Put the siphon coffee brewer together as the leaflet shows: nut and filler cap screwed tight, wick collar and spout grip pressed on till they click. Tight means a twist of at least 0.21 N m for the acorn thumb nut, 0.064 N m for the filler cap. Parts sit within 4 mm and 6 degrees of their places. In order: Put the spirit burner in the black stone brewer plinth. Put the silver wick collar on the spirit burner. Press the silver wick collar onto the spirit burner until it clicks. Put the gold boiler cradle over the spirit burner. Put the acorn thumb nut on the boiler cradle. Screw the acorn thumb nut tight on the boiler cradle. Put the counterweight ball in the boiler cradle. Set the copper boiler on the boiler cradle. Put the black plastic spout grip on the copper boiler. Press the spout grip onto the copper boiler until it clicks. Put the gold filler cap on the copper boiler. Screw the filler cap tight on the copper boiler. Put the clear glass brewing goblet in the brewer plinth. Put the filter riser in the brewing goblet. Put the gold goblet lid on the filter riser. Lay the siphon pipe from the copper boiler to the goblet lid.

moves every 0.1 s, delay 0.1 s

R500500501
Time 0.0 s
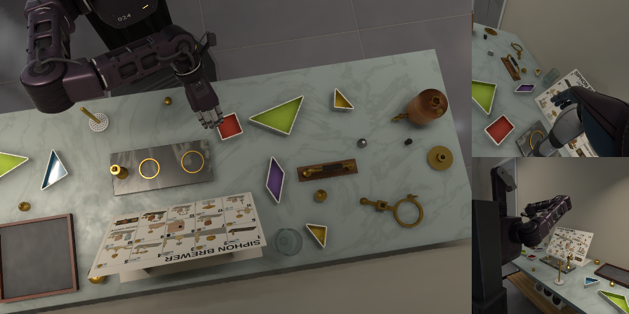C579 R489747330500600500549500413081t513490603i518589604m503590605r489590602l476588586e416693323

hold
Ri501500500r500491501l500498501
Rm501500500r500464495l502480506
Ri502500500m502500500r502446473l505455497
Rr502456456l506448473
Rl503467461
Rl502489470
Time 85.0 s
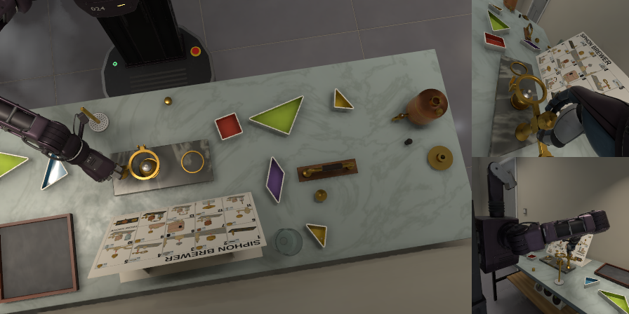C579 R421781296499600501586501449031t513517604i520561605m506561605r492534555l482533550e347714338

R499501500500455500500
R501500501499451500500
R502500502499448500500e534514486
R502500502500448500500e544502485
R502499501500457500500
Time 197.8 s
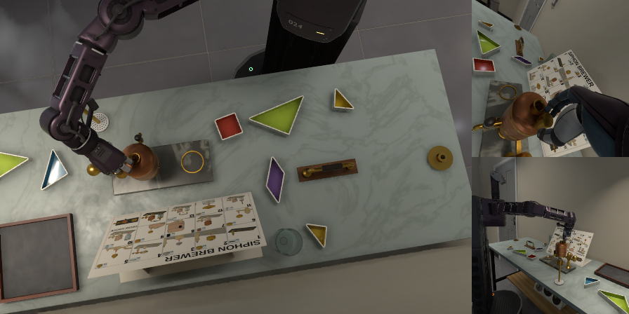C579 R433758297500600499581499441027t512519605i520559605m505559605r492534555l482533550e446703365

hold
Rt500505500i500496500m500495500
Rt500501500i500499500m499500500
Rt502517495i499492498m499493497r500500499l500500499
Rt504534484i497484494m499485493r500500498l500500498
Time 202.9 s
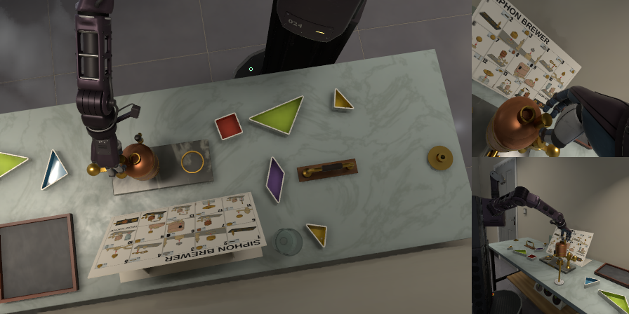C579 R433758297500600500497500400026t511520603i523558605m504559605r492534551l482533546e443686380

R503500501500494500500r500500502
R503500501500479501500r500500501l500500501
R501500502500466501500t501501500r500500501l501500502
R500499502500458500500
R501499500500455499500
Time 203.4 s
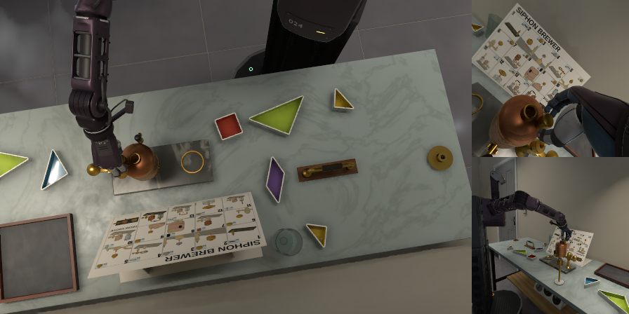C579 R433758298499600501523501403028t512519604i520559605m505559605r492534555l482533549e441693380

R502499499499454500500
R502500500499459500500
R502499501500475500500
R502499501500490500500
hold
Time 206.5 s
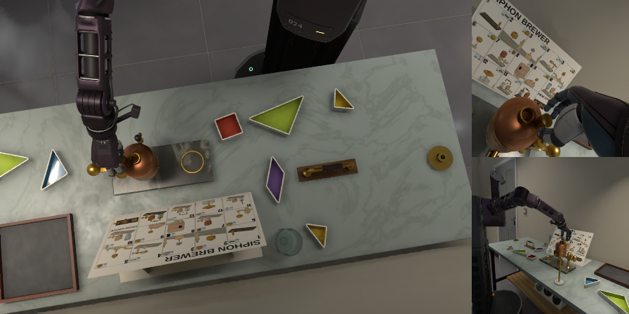C579 R433758297500600501497501400027t513519604i521560605m503558605r492534552l482533547e443686380

R503500501500486501500
R502499501500471501500m501501500l500500501
R501499502500460500500t500501500r500500502l500500501
R500499501500456500500
R502499500499454500500
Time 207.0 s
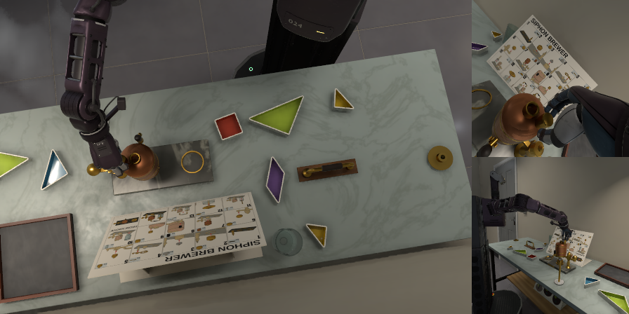C579 R433758298500600501539501408028t513519604i520559605m505559605r492534554l482532549e441695380

R502500499499455500500l500501501
R502500500500468500500
R502500501500485500500
hold
Rt500501500i500498500m500498500
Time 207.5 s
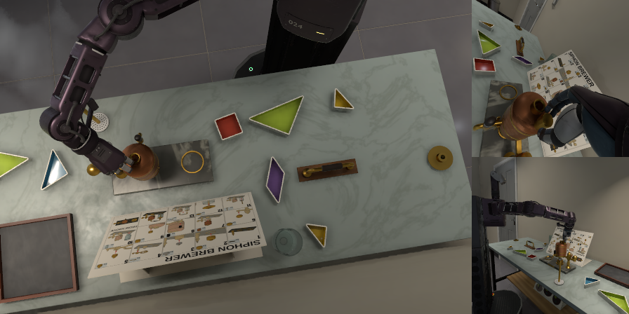C579 R433758297500600500581500441027t513520604i520559605m505559605r492534555l482533550e446703365

Rt500504500i500495500m500495500
Ri500495500
Rt500504500i500495500m500495500
Rt500503500
Rt500501500m500499500
R501499501t502520493i498489496m499490495r499500499l500500499
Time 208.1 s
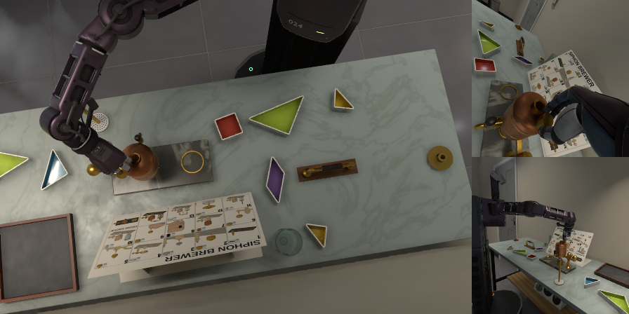C579 R433758298500600500581500441019t513523604i520554606m505554606r492534555l482533550e446703365

Rt505536481i497481491m499482490r499500497l500500498
Rt506541475i496477489m499479488
R502499500500513500500l501500498
R502499500500530500500t506540475i495476489m499479488r500500498l501501498
R502499502500541500500t506537478i494479491m499480490r500500498e487481538
R502499501500545500500t506532483i494483493m499483492r500500498l500500498e491480535
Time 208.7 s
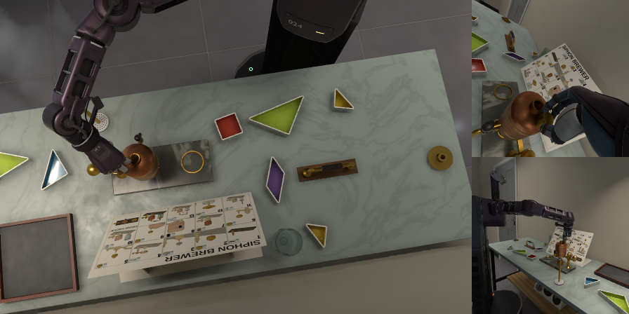C579 R433758297500600500568500426013t512527603i523552605m505553604r491533552l482533547e444701371

R501499500500543500500t505525489i497485494m499487494r500500498l500500498
R501499499500538500500t502519493i501488496m501491496r500500498
R501499499500531500500t500513496i500492498m502495498
R501499499499519500500t500505499i499497500m500498500r500500501e506477496
Rt500500499i498501500m498500500l500500501
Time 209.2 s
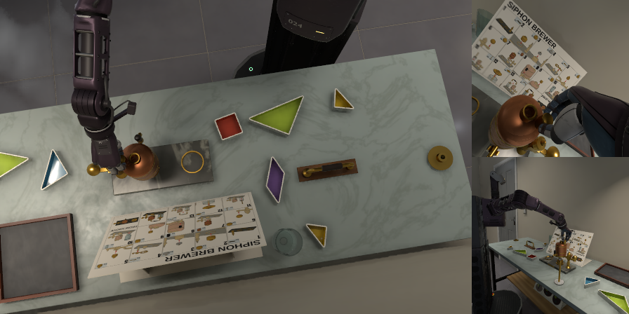C579 R433758298500600501503501400015t514525604i519554605m504551604r492533549l482534545e442689381

R500499500500502500500t500498500i498504500m499503500
Rt500497499i499505499m499505499
R501499500t499495500i501507500m500507500r500500502l500500501
Rt499496500i502502500m502505501r500501503l500500502
Rt499498501l500500502
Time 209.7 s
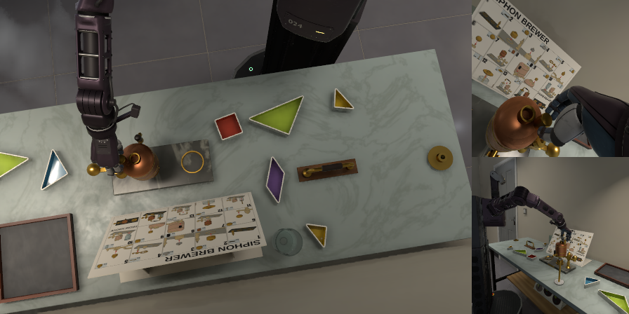C579 R433758297500600500496500400025t514521604i518559605m502556604r492533551l482534546e443685380

R502500501500497500500r500501503
R503500501500484500500t500501500i501499500m501500500r500500502l500500501e493523507
R502500501501469501500t500501500l500500501
R500499502500460500500m501500500l501499502
R501499500499456499500r500500501
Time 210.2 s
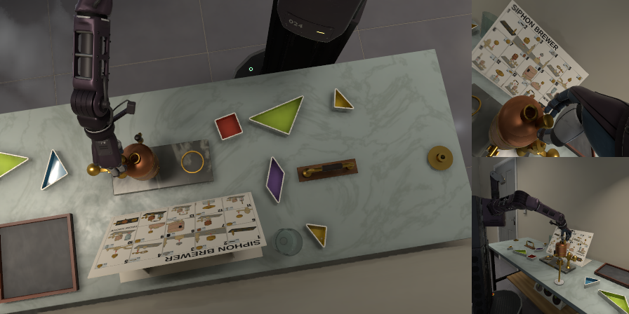C579 R433758298499600501518501402028t513519604i520559605m505559605r492534555l481534548e441693381

R502499499499454500500
R502500500500455500500
R502499500500469500500
hold
R502499502500497501500
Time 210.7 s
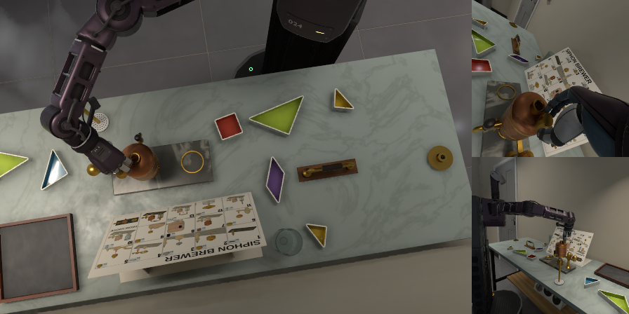C579 R433758297500600500579499439027t513519605i520559605m505559605r492534556l482533550e446703366

Rt500504500i500496500m500496500
R501499501t500505500i500495500m500495500
Rt500505500i500495500m500494500
Ri500498500m500498500
Rt501515495i499493498m500493497r500500499
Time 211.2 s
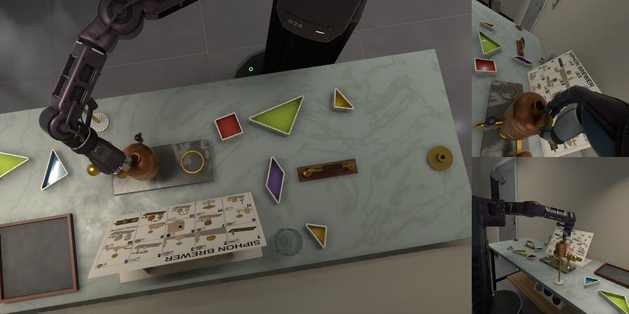C579 R433758298500600500581500441019t513523605i520555606m505555606r492534556l482533550e446703365

Rt503532485i498484494m499486492r500500497l500500498
R501500501500501500500t505541476i497479491m499480489
R502499500500515500500t505538478i496479491m499481490l501500498
R502499500500532501500m500481490r500500498l501501498e487483534
R502499501500543501500t505533482i495481492m502484492r500500498
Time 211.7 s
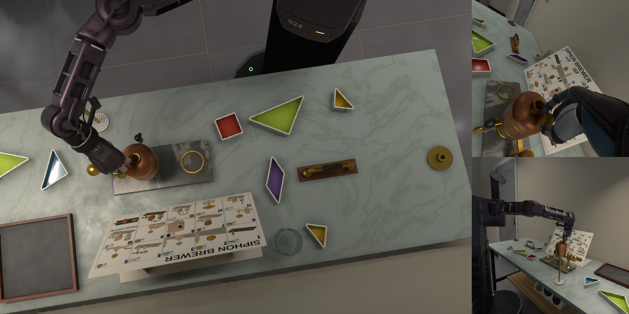C579 R433758297500600500572500430013t513527603i520554605m502551604r492534553l482533548e445702367

R501500501500545500500t502529486i500481493m503487494r500500498l500500498e491484535
R502499500500541500500t499525489i500483494m501490495r500500498l500500498
R503500500499536500500t498520492i496488496m499492497r500500498
R502500499499530499500t499513496i498492498m499495498e506470499
R500499499500518499500t502504499i500498499m501498499r500500501l500500501
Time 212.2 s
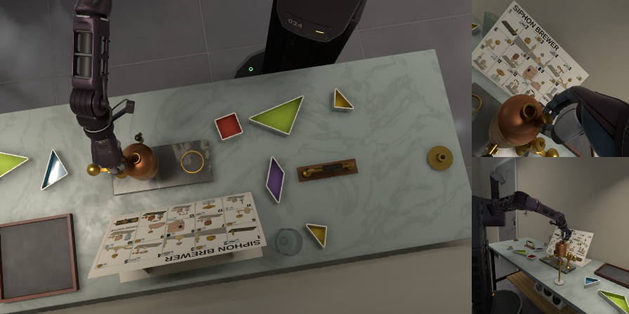C579 R433758298499600500508500400014t512526604i521553605m505552605r492534550l482534545e441692381

Rt504499500i501502500m501501500
Rt504498500i501504500m501503500
Rt502496500i501506500m500505500
Rt501495500i499506500m500507500r500500502l500500501
Rt499496500i498503500m500504500l500499502
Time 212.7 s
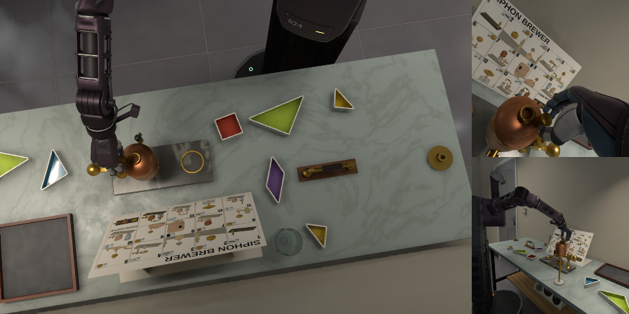C579 R433758297500600500497500400023t514521604i523558605m506556605r492534551l482534546e443686380

Rt499499500r500499502
R502500501500497500500t499500500r500500502l501499502
R503500501500483501500t499501500
R502499501500468501500l500500501
R501499501500459500500r500500501l500500501
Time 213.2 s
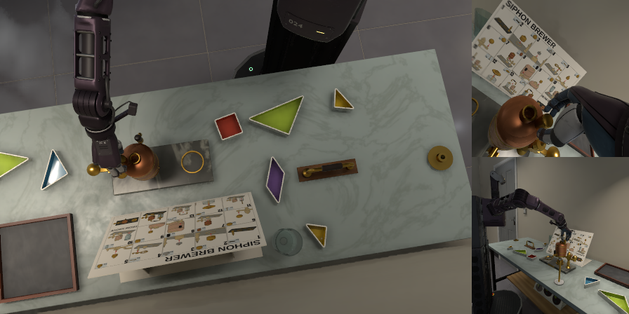C579 R433758298499600501513501401028t513519604i520560605m506559605r492534554l483532549e442689380

R501499501500456499500
R502499500499454500500r500500501
R502500500499456500500
R502500500500471500500
hold
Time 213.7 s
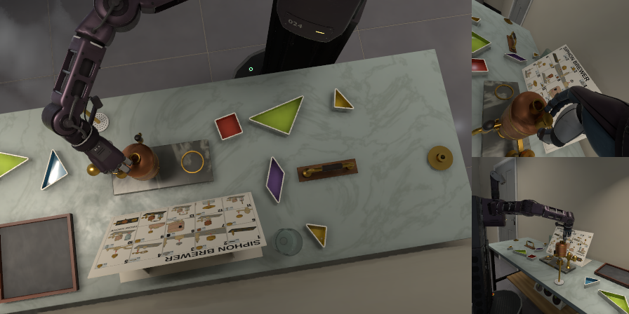C579 R433758298500600500578500437028t513519604i520560605m506559605r492534555l482532549e445702369

R502499501
R501499502500500501500t500504500i499495500m499496500
R501499501
Rt500504500i500495500m500496500
Rt500504500i500496500m500496500
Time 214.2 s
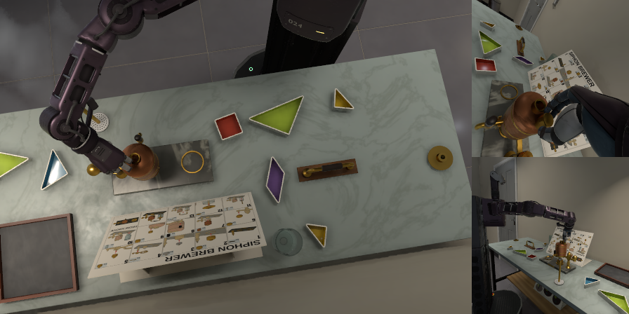C579 R433758298500600500581500441021t513523604i520556605m505556605r492534555l482532549e446703365

Rt500502500i500499500m500499500
Rt501515495i499492497m500494497r500500499l500501500
Rt504532485i497483493m499486493r500500498l500501498
Rt506543472i496476488m499479488r500500497l501500498
R502499500500502500500t506541473l501500498
R502499500500516500500t506541473i496475489m500479489r500500498l501500498
R502499501500533500500t506539475i494477489r500500498l500500498
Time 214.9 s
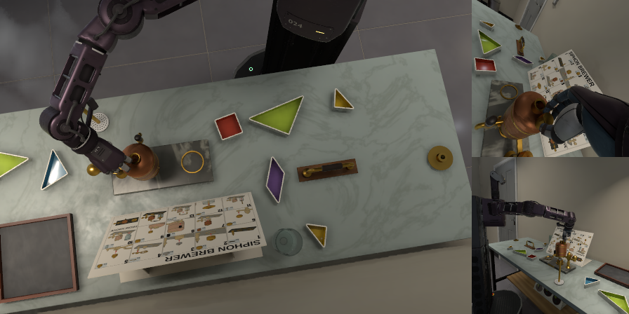C579 R433758298500600500580500440013t513527603i522553605m504552604r492534553l483533548e446703365

R502499502500543500500t505536479i495479491m501482491r500500498l500500498
R501500501500545500500t505531484i495482493m501486493r500500498l500500498
R501499499500542501500t503524490i498486495m502490496r500500498
R502499499499537500500t500519492i503486496m504493497r499500498l500501498
R501499499499530499500t499513496i500492498m501495498r500500499l500500499e506470499
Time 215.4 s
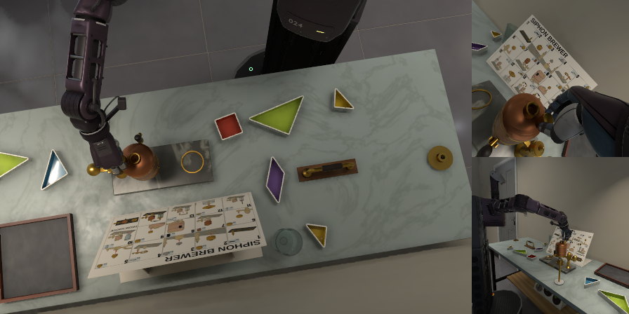C579 R433758298499600501524501403014t515527604i518555605m503551604r492533550l483533545e441694381

R500499499500517499500t500504499i497499500m499498499r500500501l500500501
R500499499t502500500i497503500m498500499
Rt502498500i496505500m498503500
Rt501494499i499506500m499506500r500500501
Rt499495500i501505500m501506501r500500502l500500501
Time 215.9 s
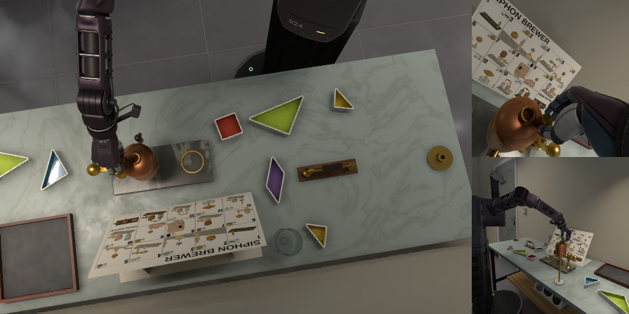C579 R433758298500600500496500400019t515523604i517557605m502553604r492533550l482533545e443686380

Rt498496500i503500500m502504501l500499502
Rt498499501m503502501r500500502
R503500501500495500500i502498500r500500502l500499502
R503500501500481501500t499501500
R501499501500467501500i501500500r500500502l500500501
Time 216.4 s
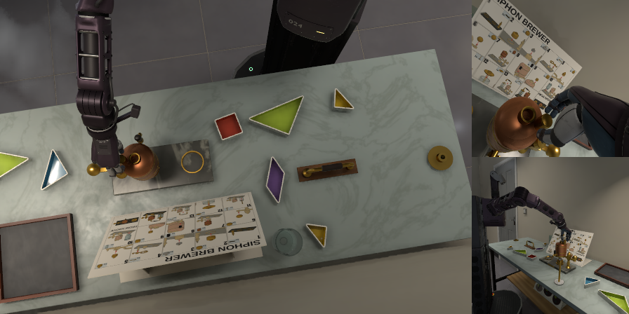C579 R433758297500600501499501400028t513518605i519559606m505559605r492533553l482532547e443687380

R500499501500459500500l500500501
R501499500500456499500
R503499500499454500500r499500501l501500501
R503500500499457500500
R502500500500473500500r500501501l500501501
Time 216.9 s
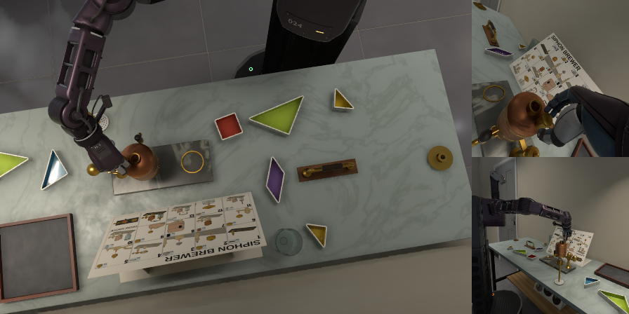C579 R433758298500600500564500424027t512519604i520559606m505559605r492533555l482532549e443700372

R502499500500489500500
hold
R501499502
hold
hold
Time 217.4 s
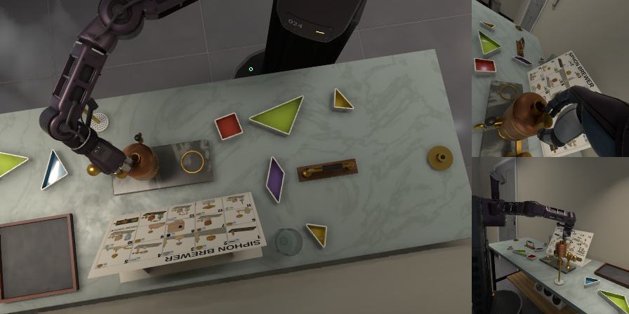C579 R433758298500600499581500441027t512519604i520559606m505559605r492534556l482533550e446703365

Rt500505500i500494500m500495500
hold
Ri500494500m500495500
Rm500497500
Rt502517495i498490497m500492497r500500499l500500499
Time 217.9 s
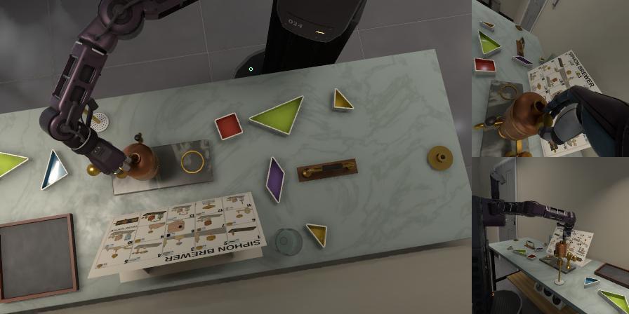C579 R433758297500600500581500441019t512522605i520554606m505554605r492534556l482533550e446703365

Rt504534484i497482492m499485492r500500497l500500498
R501499501500510500500t506541476i496478489m499481489l501500498
R501499501500527501500t505536481i497481492m500485492l501501498
R502499501500540501500t504529487i496483494m500488495r500500498l501501498e486482538
R502499502500545500500t505525489i495486494m499489495r500500498
R502499501500543500500t505522492i496487495m499490496r500500498l500500498e494484527
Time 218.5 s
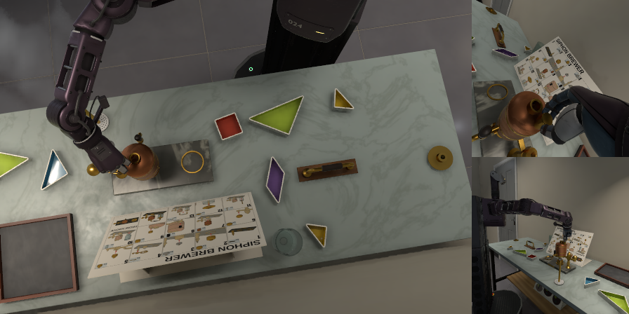C579 R433758297499600500557501418014t511526604i522552605m506552604r492534552l483534547e442699374

R502499500500539500500t505517494i497489496m500492497r500500498l500500498
R502499499499534499500t504512496i497492497m500495498e505470502
R501499499499522499500t501506498i499496499m500498499r499500500l501500500
R500499500500509500500t499500500i501501500m500501500r500500501l500500501
Rt499499500i501503500m500503500
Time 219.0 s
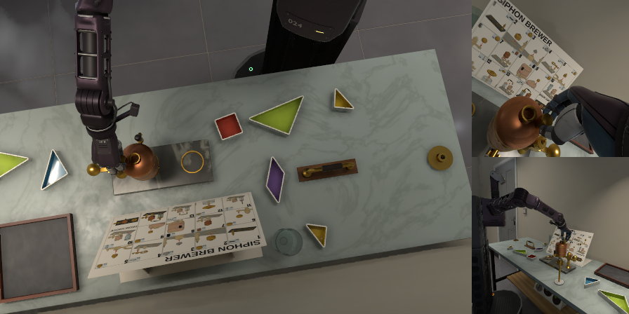C579 R433758298500600500498500400015t512524604i521553605m504552604r492534550l483534545e443687380

Rt499497500i501505500m500505500l500500501
Rt500496500i499506500m500507501r500500502l500500501
Rt501496500m501505501l500500502
Rt502498500i499502500r500499502l500500502
R502499500500499500500i499500500r500500502
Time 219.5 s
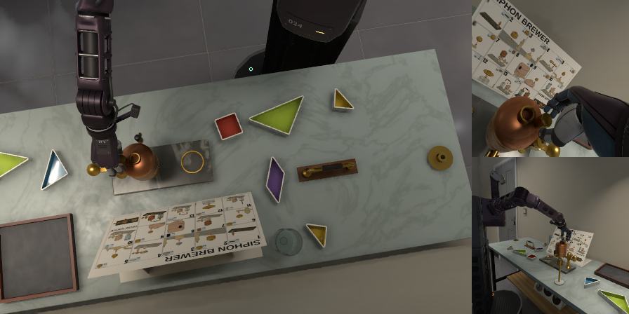C579 R433758297500600500497500400027t511520604i521559605m505559605r492534552l482534547e443686380

R503499501500487501500l500500501
R503500501500472501500r500500502l500500501
R501500502500461500500l500500501
R500499501500457500500l500499502
R502499500500455500500
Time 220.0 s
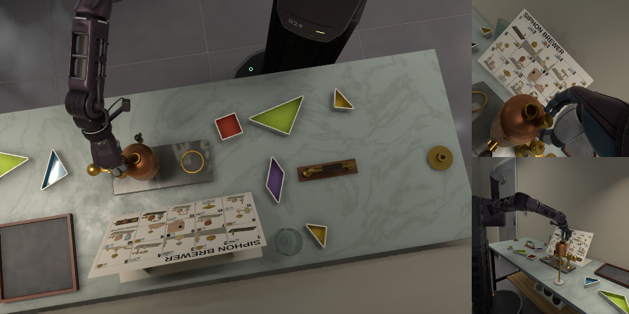C579 R433758298499600501530501405028t513519604i520559605m505559605r492534555l482534549e441695380

R503500499500455500500
R502500500499466500500
R502499500500483500500
hold
Ri500498500m500499500
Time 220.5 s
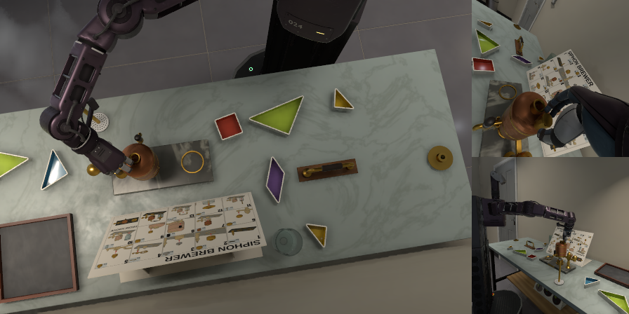C579 R433758297500600500581500441028t513519604i520559605m505559605r492533555l482533550e446703365

Rt500504500i500494500m500495500
hold
Rt500504500i500495500m500495500
Rt500504500m500497500
Rt500499500m500499500
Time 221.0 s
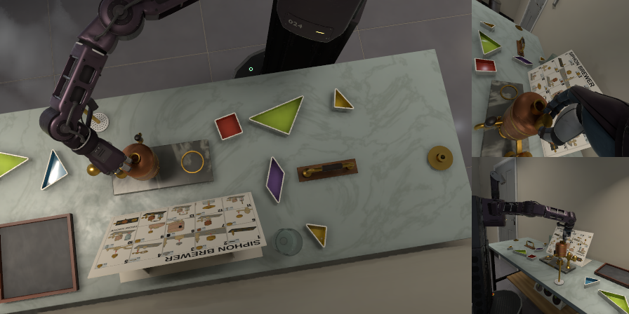C579 R433758297500600500581500441019t513522604i520554606m505554606r492533555l482533550e446703364

Rt502518494i498490496m499491496r499501499l500500499
Rt504532486i497482493m499484492r500500498l501500498
Rt505538479i497479490m499481489r500500497
R501499501499511500500m499482490l501500498
R501499501500529500500t505537479i498478490r500500498l501500498
R501499502500541500500t503538479i503476490r500500498l500500498e486482539
R501500502500546500500t501537479i500477490r500500498l500500498
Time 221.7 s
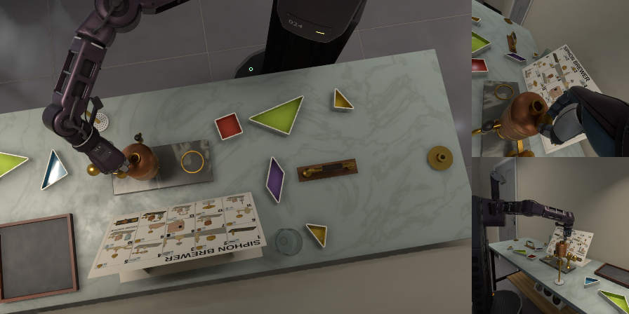C579 R433758297499600500569501428015t516525604i516553605m506551604r492534552l483533547e444701370

R502500501500543500500t501532485i497483493m496484492r500500498l500500498e494484526
R502500500500538500500t503524491i497488496m496488495r500500498
R501500499499532500500t505515496i497493498m497491497l500500499e505471501
R500499499499521500500t503506499i500497499m501496499r499500500
Rt501500500i501501500m503501500r500500501l500500501
